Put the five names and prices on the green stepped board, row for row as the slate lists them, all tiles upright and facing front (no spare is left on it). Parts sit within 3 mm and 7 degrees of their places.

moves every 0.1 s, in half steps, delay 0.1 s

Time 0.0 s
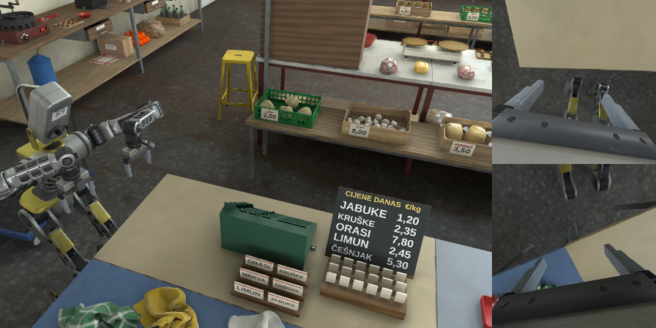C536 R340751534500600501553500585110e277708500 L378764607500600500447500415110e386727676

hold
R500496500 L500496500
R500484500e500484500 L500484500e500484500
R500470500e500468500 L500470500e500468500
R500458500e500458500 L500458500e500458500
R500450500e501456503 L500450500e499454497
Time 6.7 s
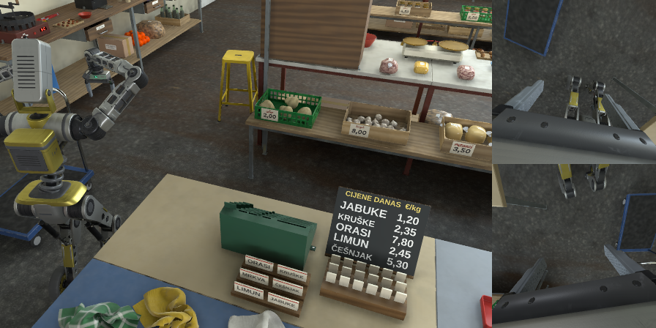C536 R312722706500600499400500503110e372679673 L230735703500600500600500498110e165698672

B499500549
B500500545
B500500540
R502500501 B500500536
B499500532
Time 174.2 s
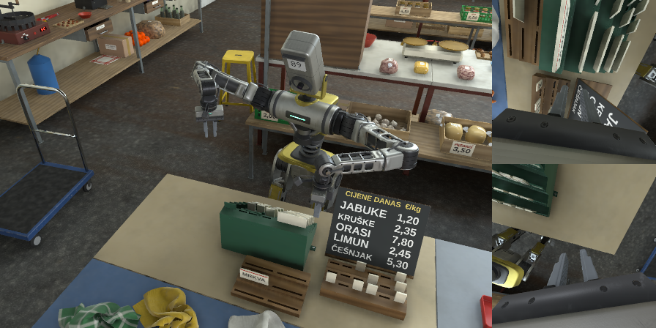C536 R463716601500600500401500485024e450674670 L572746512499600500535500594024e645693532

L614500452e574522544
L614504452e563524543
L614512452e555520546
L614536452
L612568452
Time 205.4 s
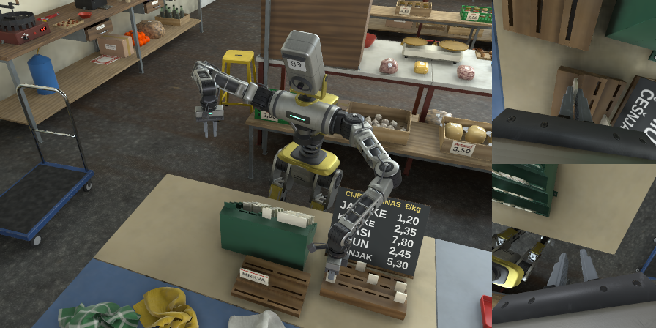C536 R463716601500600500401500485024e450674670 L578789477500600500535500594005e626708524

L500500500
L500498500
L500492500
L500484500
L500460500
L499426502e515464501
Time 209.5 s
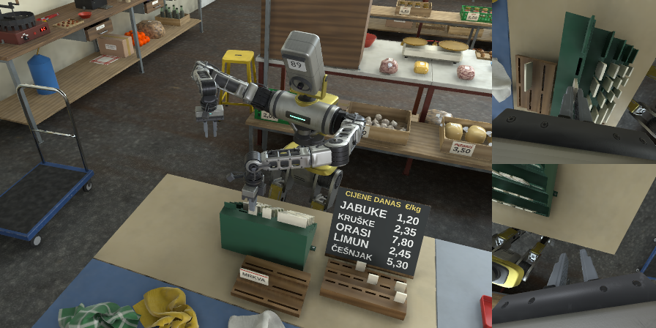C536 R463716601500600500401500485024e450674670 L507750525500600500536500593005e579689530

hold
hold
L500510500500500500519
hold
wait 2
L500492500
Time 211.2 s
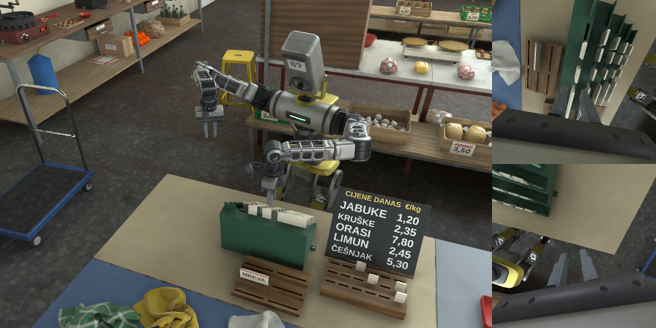C536 R463716601500600500401500485024e450674670 L527735517500600500535501593024e598681526

L615500451e603510499
L615500451e601514507
L616502453e594518512
L614502452e588518518
L615500451e581514523
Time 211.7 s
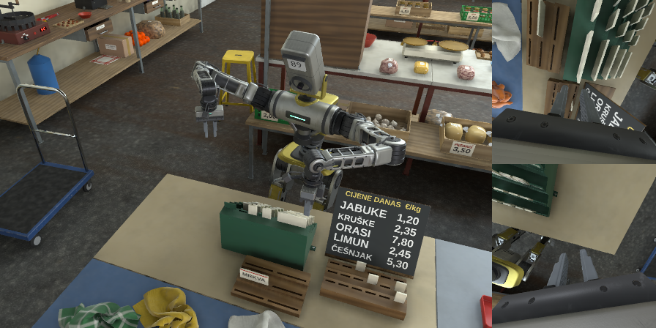C536 R463716601500600500401500485024e450674670 L558735504499600500536500593024e627685526

L615500451
L614502452
L614518452
L615544451
L613574450
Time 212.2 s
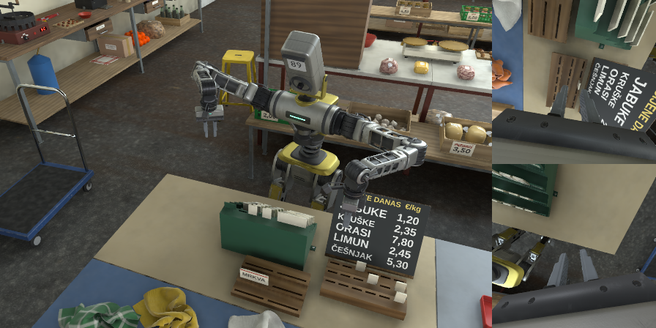C536 R463716601500600500401500485024e450674670 L593738489499600500536500593024e650693535

L613602450
L614618452e527528517
L614622452500498500500e515520510
L610618452
L602610455498500499500
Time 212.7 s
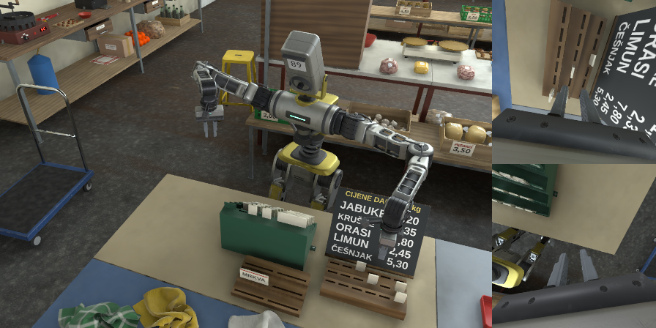C536 R463716601500600500401500485024e450674670 L621763477499600501535499594024e656699539

L578584465
L545550479
L517522489
L503506495
hold
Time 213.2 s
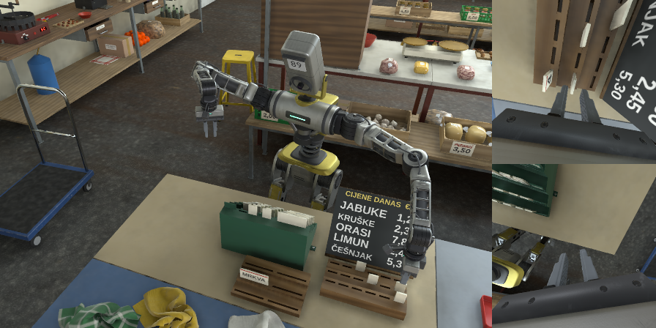C536 R463716601500600500401500485024e450674670 L639783469500600500535500594024e652704536

hold
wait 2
L500520500
L499538502
L497542501
L498534499
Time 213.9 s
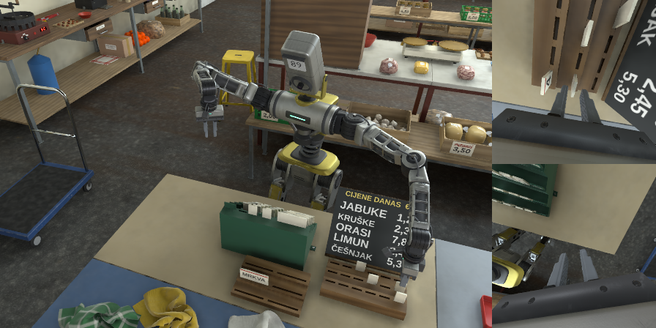C536 R463716601500600500401500485024e450674670 L639788469500600500535500594024e651707535

L500524500
L500512500500500500476
L500504500
hold
hold
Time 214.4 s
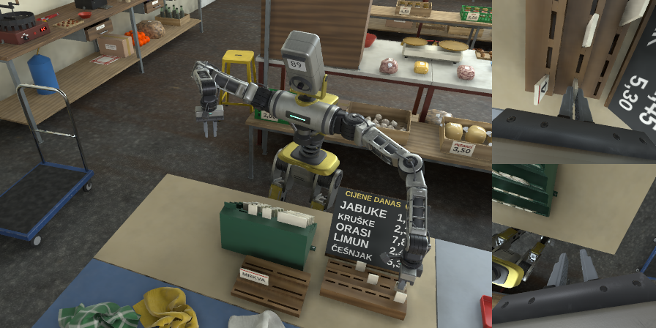C536 R463716601500600500401500485024e450674670 L639792469500600500535500594005e649708534

hold
L500498500
L500496500
L500490500
L500480500
L497456501
L494432503
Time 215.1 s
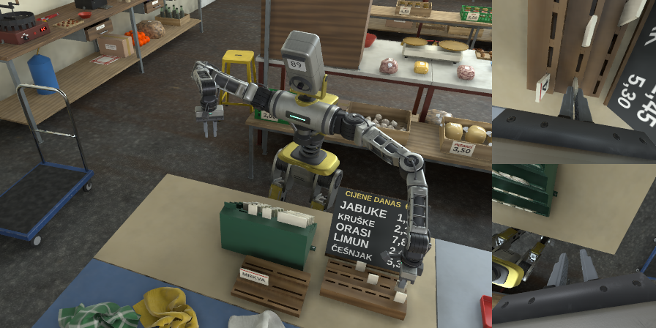C536 R463716601500600500401500485024e450674670 L639789469500600500535500594005e651706535

L475416512
L450408521
L421404532e514472512
L400406542e503470506
L389406545
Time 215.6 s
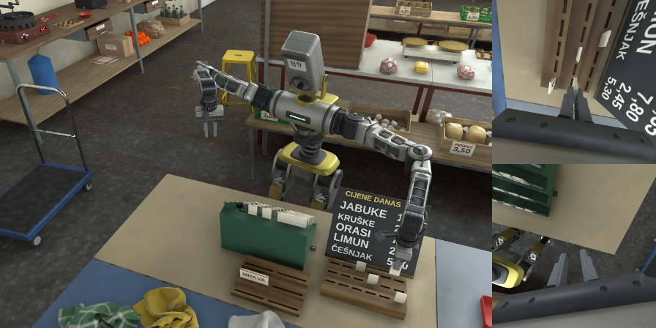C536 R463716601500600500401500485024e450674670 L625764475500600500535500594005e657699539

L386406548
L386406548
L386408548
L385422549
L386440548e444460474
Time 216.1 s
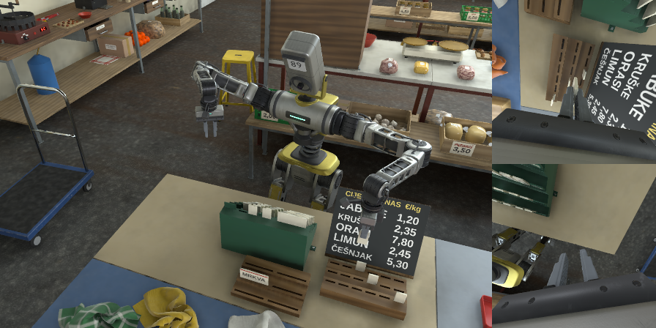C536 R463716601500600500401500485024e450674670 L598741486500600500535500594005e651693535

L388466548
L388486548
L386498548
L387500546e418478479
L387500546
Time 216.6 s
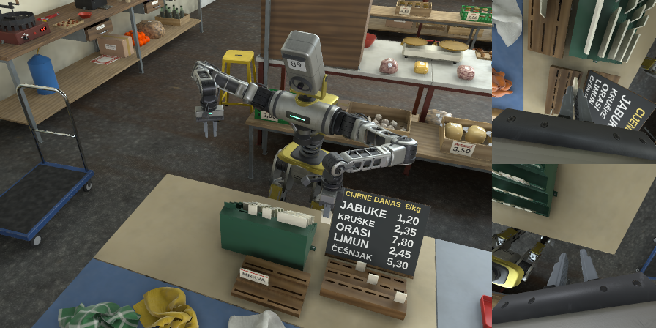C536 R463716601500600500401500485024e450674670 L567733500501600500535500594005e633685528

L389500547
L389502547
L389500547e402486501
L387500546e398488508
L387500546e396490516
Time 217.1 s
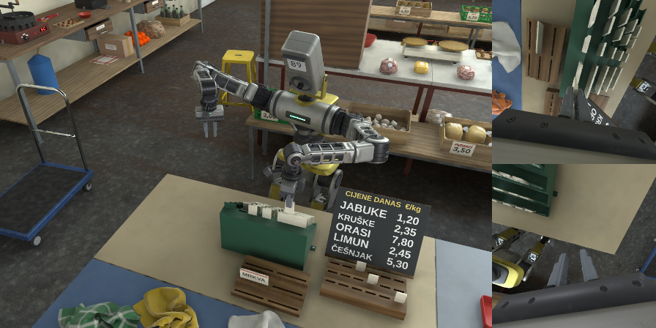C536 R463716601500600500401500485024e450674670 L536733512501600500535500594005e607681526

L389500547
L390500548
L397500544
L409500537
L438498526
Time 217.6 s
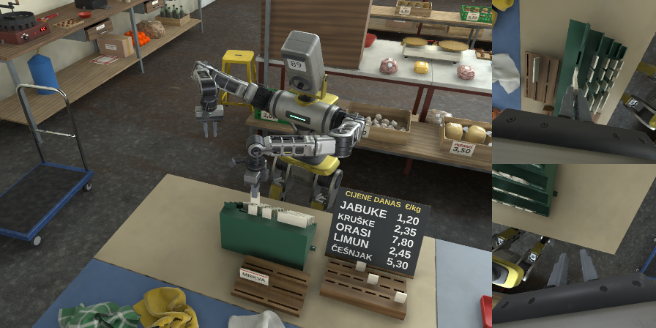C536 R463716601500600500401500485024e450674670 L506733525501600500535499594005e578681533

L467502514
L489508503
L498518499
L501536498e503510495
L500548500e503514495
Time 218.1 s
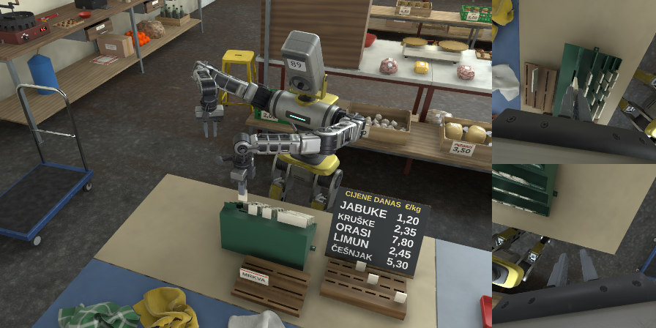C536 R463716601500600500401500485024e450674670 L497735529500600500535500594005e569683538

L500540500
L500526500
hold
hold
L500500500
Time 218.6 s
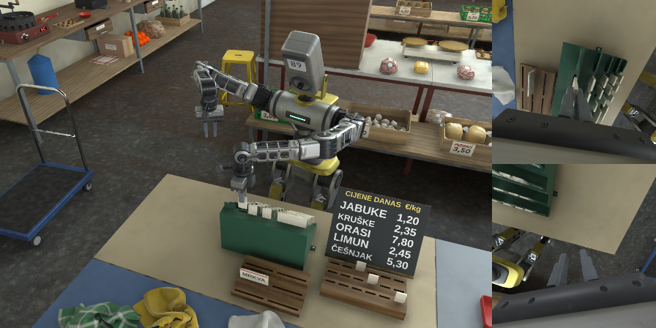C536 R463716601500600500401500485024e450674670 L497743529500600500535500594005e569686537

hold
L500502500
L500512500
L500524500
L500526500
L500520500
L500518500
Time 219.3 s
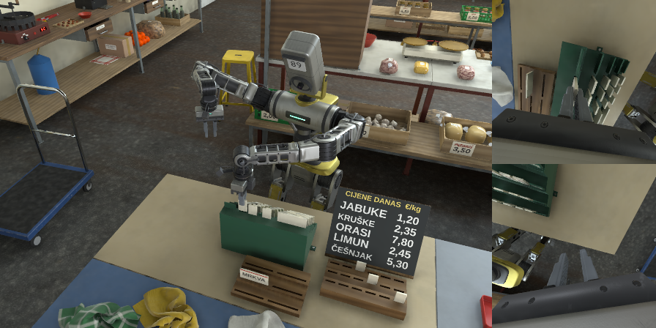C536 R463716601500600500401500485024e450674670 L497748529500600500535500594005e569689536

L501518498
L501514498
L500510500
hold
hold
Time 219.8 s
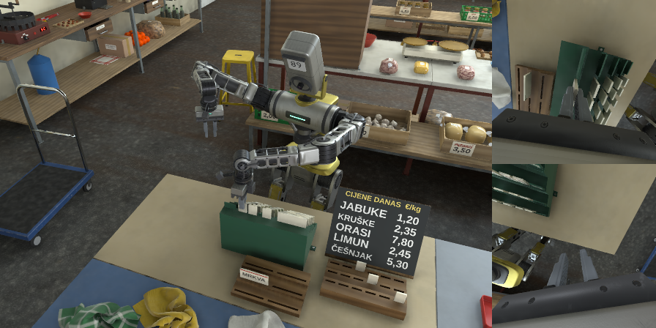C536 R463716601500600500401500485024e450674670 L497751529500600500535500594005e569691536

hold
L500502500500500500519
hold
L500502500
hold
